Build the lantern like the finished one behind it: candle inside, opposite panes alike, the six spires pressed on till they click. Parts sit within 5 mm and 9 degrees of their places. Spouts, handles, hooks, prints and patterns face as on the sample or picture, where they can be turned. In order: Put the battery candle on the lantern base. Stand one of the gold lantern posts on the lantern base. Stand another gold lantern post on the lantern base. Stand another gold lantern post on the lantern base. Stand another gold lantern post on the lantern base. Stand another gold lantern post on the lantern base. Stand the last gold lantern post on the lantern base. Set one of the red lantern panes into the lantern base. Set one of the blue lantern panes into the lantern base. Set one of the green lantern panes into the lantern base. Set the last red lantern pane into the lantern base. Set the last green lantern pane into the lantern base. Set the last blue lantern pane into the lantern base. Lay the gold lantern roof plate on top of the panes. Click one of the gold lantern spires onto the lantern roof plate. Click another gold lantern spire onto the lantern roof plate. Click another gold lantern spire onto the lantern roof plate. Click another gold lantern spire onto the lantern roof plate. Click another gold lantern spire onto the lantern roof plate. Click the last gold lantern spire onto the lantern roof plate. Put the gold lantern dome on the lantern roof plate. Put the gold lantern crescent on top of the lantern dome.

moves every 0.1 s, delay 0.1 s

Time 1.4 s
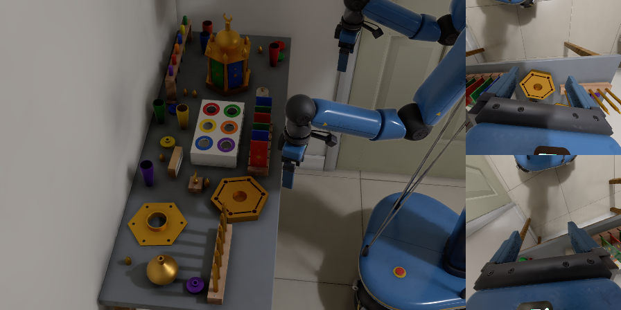C547 R593804634500600500464500407094e669770630 L542804512500600500464500407094e618766524

hold
B501501502
B505504508
B511507516
B516511524
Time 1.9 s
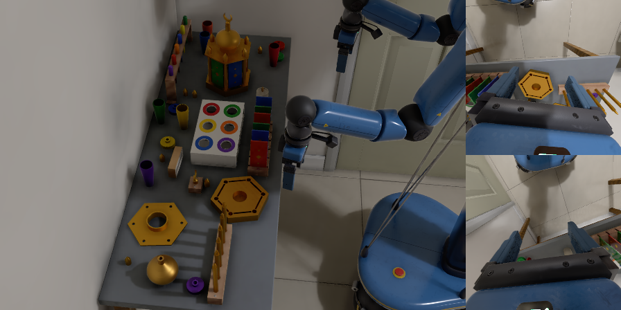C547 R590804631499600500467500406094e665770629 L542803509500600500467500406094e617766521

B521515531
B525518537
B528520542
B530522546
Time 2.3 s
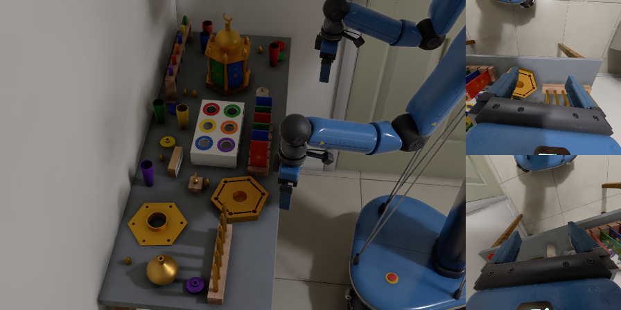C547 R571804616500600500477500403094e646770622 L536804489500600500477500403094e610766510

B532524549
B533525551
B533525552
B532525552
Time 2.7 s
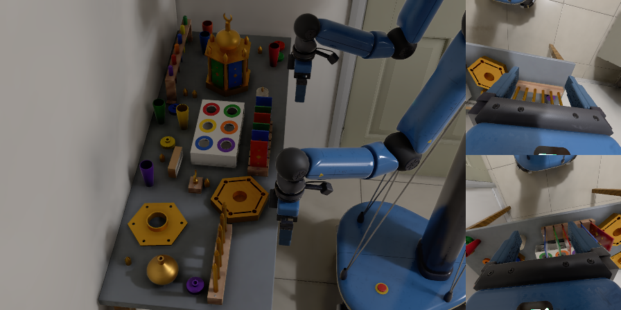C547 R551804595500600500491500400094e628770613 L534804464500600500491500400094e605766497

B531524550
B530522546
B528520542
B524518537
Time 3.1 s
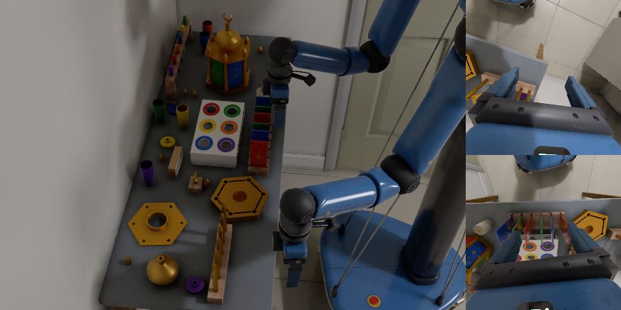C547 R530804565500600500507500400094e601770594 L536804433500600500508500400094e600766476

B520515531
B515511524
B511507517
B506503509
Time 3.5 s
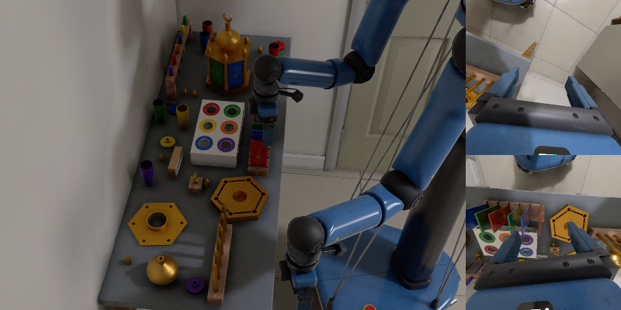C547 R523804551500600500515500401094e592770586 L538804420500600500515500401094e599766468

hold
hold
hold
hold
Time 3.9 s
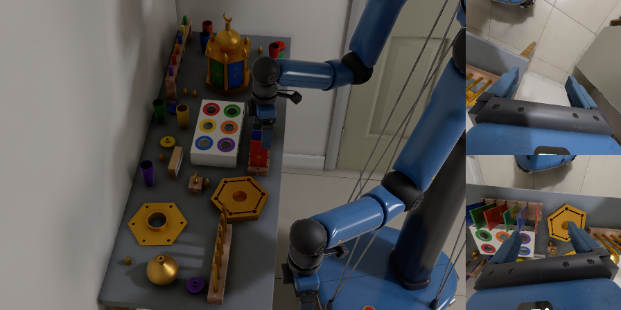C547 R523804550500600500516500401094e590770584 L539804419500600500516500401094e599766466

hold
hold
hold
hold
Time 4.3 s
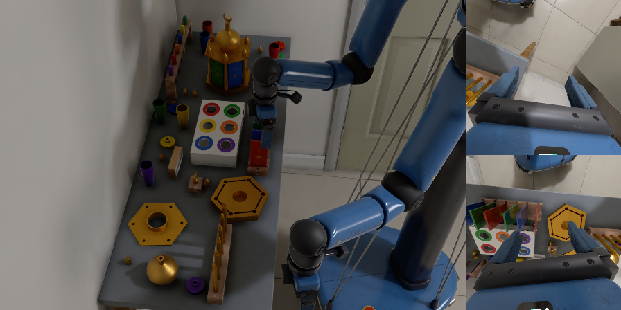C547 R522804549500600500516500401094e590770584 L539804418500600500516500401094e599766466

hold
hold
hold
hold
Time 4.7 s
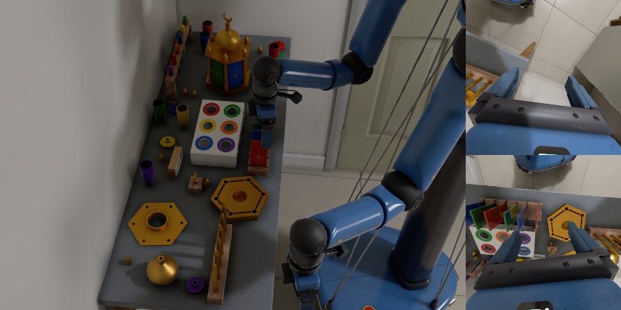C547 R523804550500600500516500401094e590770584 L539804419500600500516500401094e599766466

hold
hold
R501501507500500500464
R501502515
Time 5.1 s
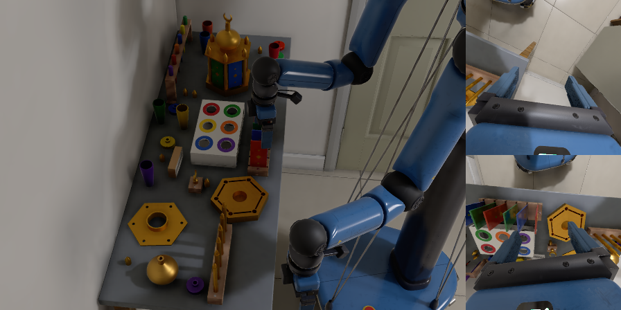C547 R523804551500600500516500401094e591771585 L539804419500600500516500401094e599766466

R501503528
R502505540
R502506548
R502506552500500501500
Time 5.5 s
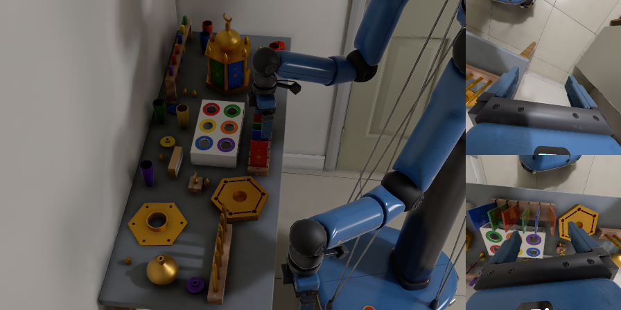C547 R523806564500600499516499401089e594772588 L539804419500600500516500401094e599766466

R503506553
R503506553
R502506553
R502506554
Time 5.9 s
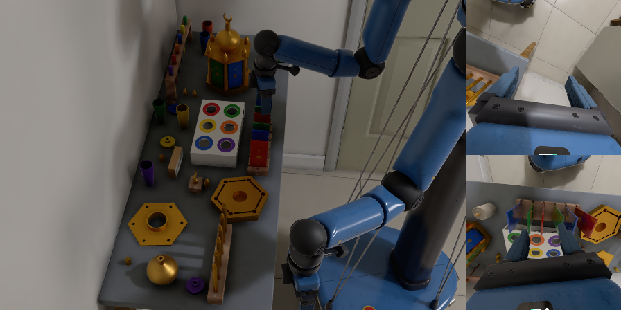C547 R524809590499600499516499401058e602773594 L539804419500600500516500401094e599766466

R502507554
R502508553
R502512552
R502516551501500499500
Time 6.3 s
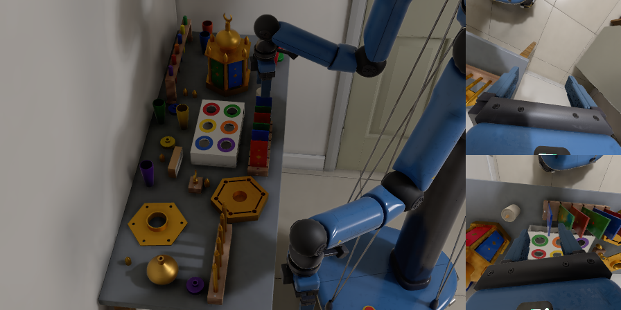C547 R525812611499600499516499401058e602773595 L539804419500600500516500401094e599766466

R502519548
R502521543
R501523531502500500500
R500522519
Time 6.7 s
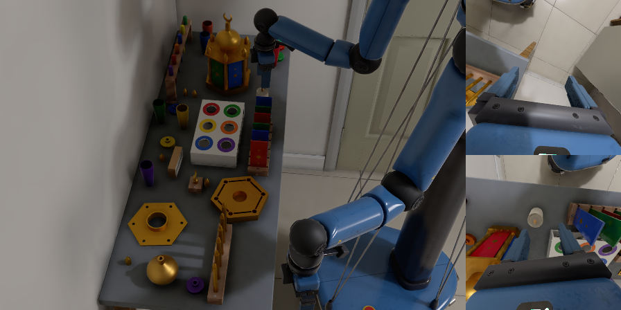C547 R526821630500600499516499401058e599772598 L539804419500600500516500401094e599766466

R500517509
R500511503
R500505500
hold
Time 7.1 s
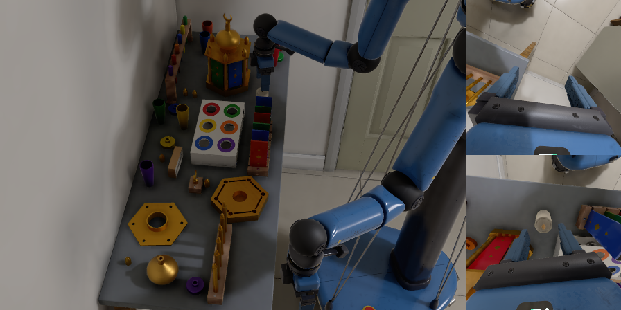C547 R526828634500600500516500401058e598772599 L539804419500600500516500401094e599766466

R500500500
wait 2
R500507500
R500514500
R500522500
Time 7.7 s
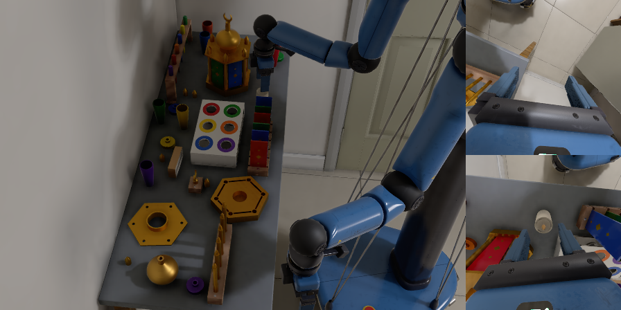C547 R526829634500600500516500401058e598772599 L539804419500600500516500401094e599766466

R500526500
R500521500
R500513500
R500506500
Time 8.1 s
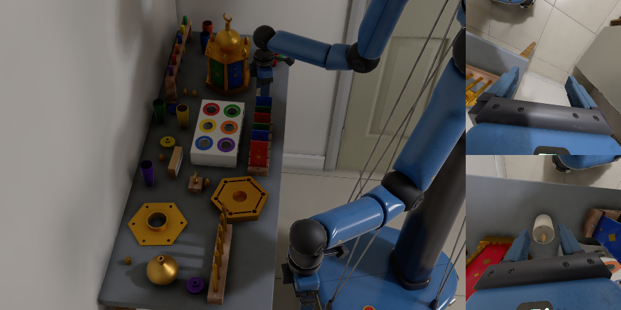C547 R526839634500600500516500401058e598772599 L539804419500600500516500401094e599766466

hold
hold
R501500500500500500460
R501500500500500500460
R500500500500500500460
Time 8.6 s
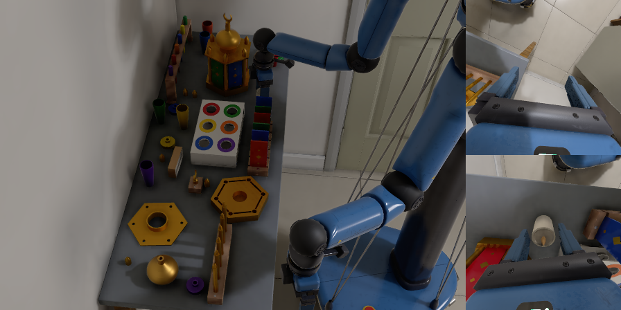C547 R526841634500600500516500401058e598772599 L539804419500600500516500401094e599766466

R500500500500500500460
R500499500500500500460
hold
hold
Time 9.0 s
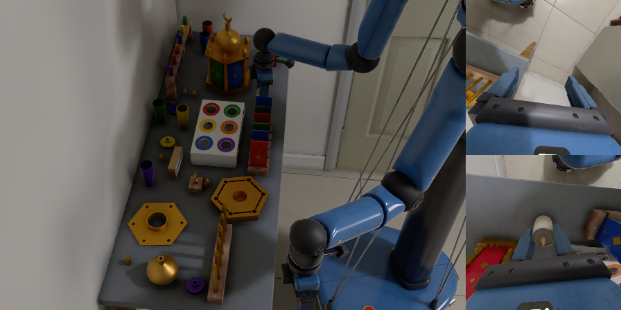C547 R526841634500600500516500401040e598772599 L539804419500600500516500401094e599766466

R500500500
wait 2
R500493499
R499485498
R494476493
R488469485
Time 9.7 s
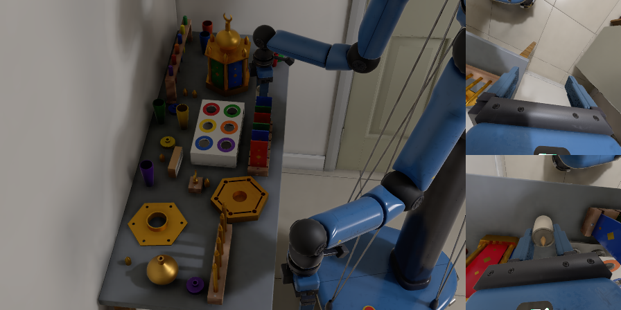C547 R526836633500600500516500401040e598772599 L539804419500600500516500401094e599766466

R480469475500501500500
R475474467
R474484460500500500500
R475493454
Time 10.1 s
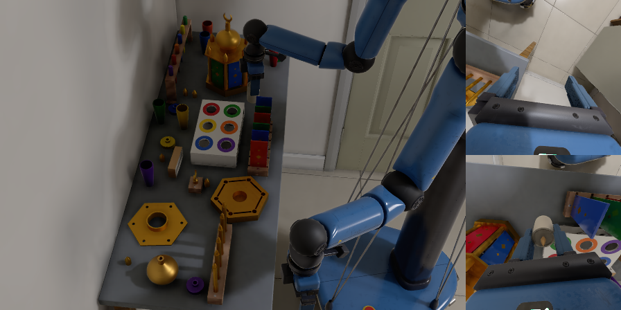C547 R515824619500600501515501401040e592771598 L539804419500600500516500401094e599766466

R481498450
R487499448
R492500447499499501500
R494500446
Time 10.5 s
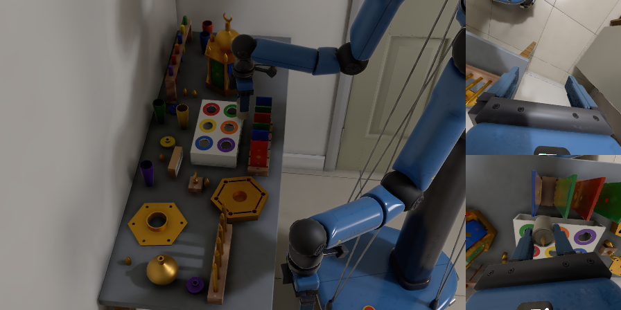C547 R508823596500600501516501401040e588771594 L538804419500600500516500401094e599766466

R496499446499499500500
R497499446
R497499446
R497500445
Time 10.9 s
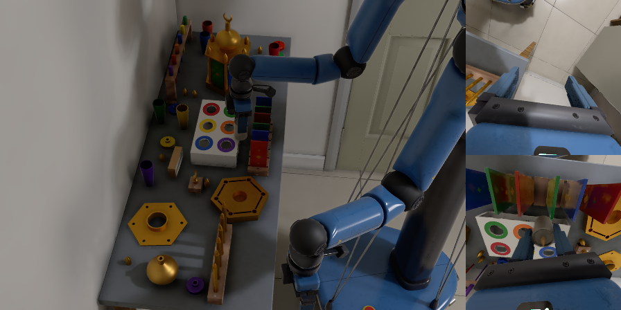C547 R507823572500600501516501401040e585769588 L539804419500600500516500401094e599766466

R498501445
R499503446
R499504446
R499505447
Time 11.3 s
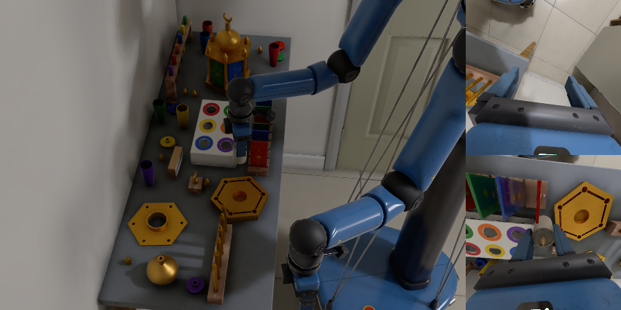C547 R506824550500600501516501401040e580768582 L539804419500600500516500401094e599766466

R500507451499501500500
R500508457
R500511468
R500514479
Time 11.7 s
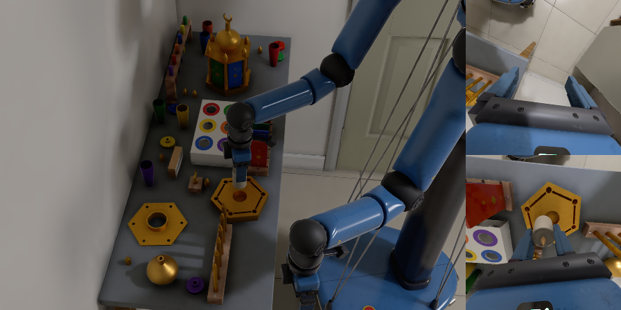C547 R506828529500600501516501401040e574763572 L539804419500600500516500401094e599766466

R500513490
R500509498
R500505501
hold
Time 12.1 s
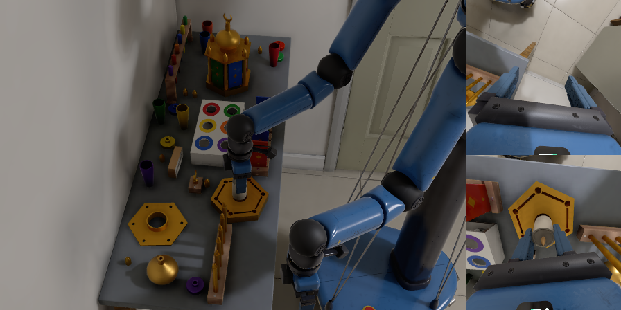C547 R506833526500600500516500401040e572761569 L539804419500600500516500401094e599766466

hold
hold
hold
R501501500
R501502500
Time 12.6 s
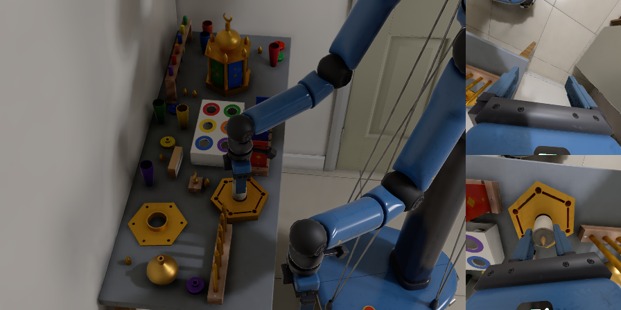C547 R506833526500600500516500401040e572761569 L539804419500600500516500401094e599766466

R501503500
R501504500
R501505500
R500505500
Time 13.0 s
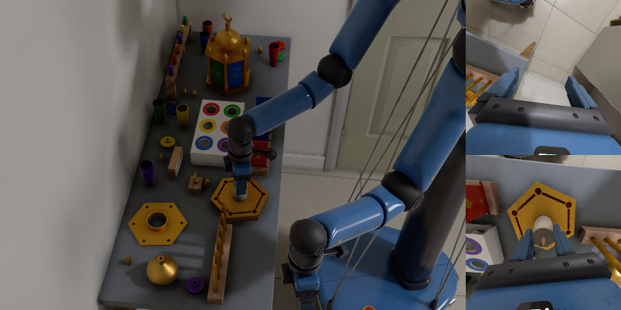C547 R506835526500600500516500401040e572761569 L539804419500600500516500401094e599766466

R500505500
R500505500
R500505500
R500505500
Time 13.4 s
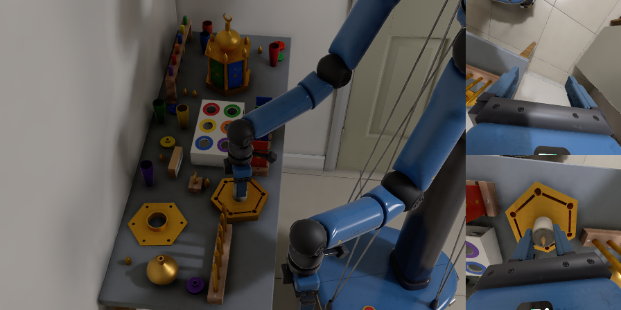C547 R506837526500600500516500401040e571761569 L539804419500600500516500401094e599766466

R500505500
R500504500
hold
hold
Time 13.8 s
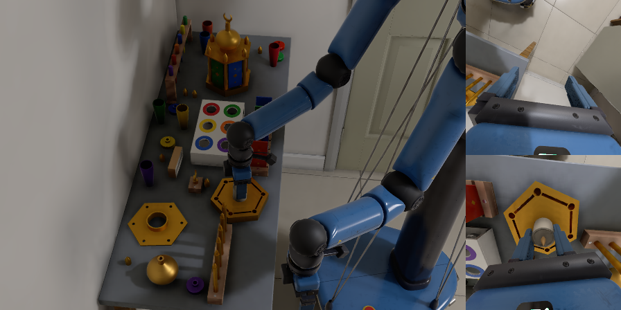C547 R506839526500600500515500401040e571760568 L539804419500600500516500401094e599766466

R501500500500500500514
hold
hold
hold
hold
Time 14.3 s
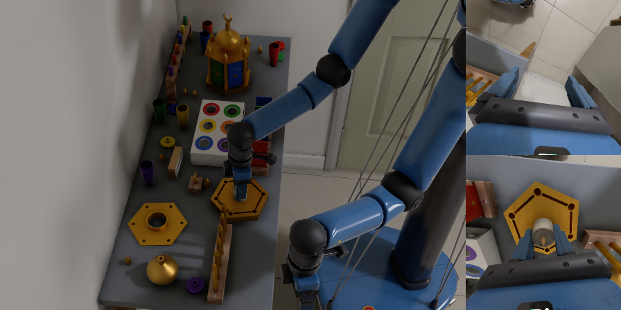C547 R506839526500600500515500401048e571760568 L539804419500600500516500401094e599766466

R500500500
hold
hold
R500493500 L497499505500498500460
R500485500 L494500512500496500460
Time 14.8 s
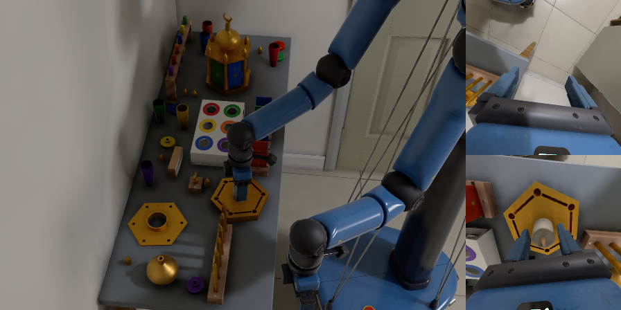C547 R506839526500600500516500401054e571761568 L538804419500600500516500401094e599766466

R500474501 L488500523500494500460
R500465503 L482500532500491500500
R500465511500499501500 L478500539500489500460
R500471522 L475500543500487500460
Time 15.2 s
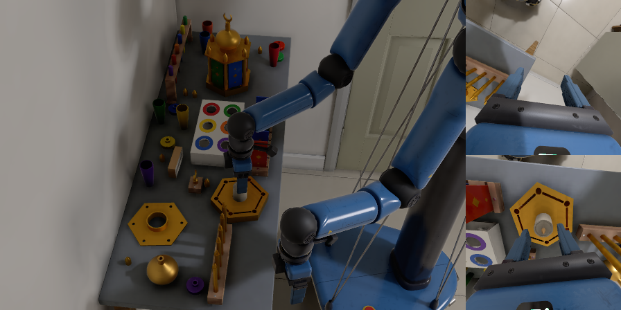C547 R506827526499600500516500401054e574763571 L532804430500600500527500404061e597767471

R500478536501498502500 L474500544500486500473
R500484547501496503500 L474500544500487500500
R501487552501496504500 L474500544501487501500
R501488553502496504500 L475501544501487501500
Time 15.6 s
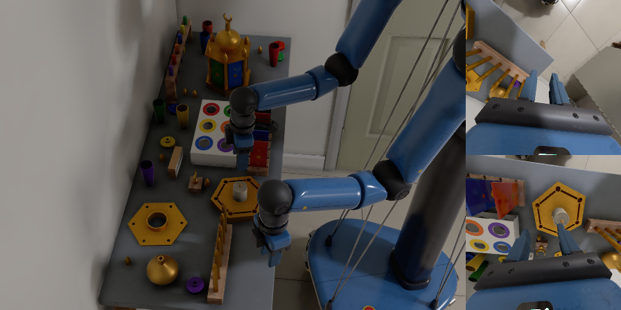C547 R506818540496600500519501402054e579766578 L522804447501600499544499410027e594766475

R501488553502496503500 L475500544500486500500
R500489552502497503500 L475500544500486500500
R500490553502497504500 L474501544501487501500
R500490553502496504500 L474502543501487501500
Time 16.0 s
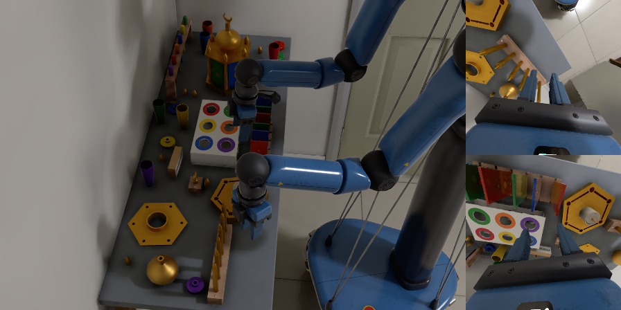C547 R506813564491600502524504403054e587770587 L511805467501600499562499421027e587764481

R500489552502496504500 L475501542500487500500
R500489552502496504500 L477502540500488500500
R500489553502496504500 L481504534501490501500
R500489552502497503500 L486507525501492501500
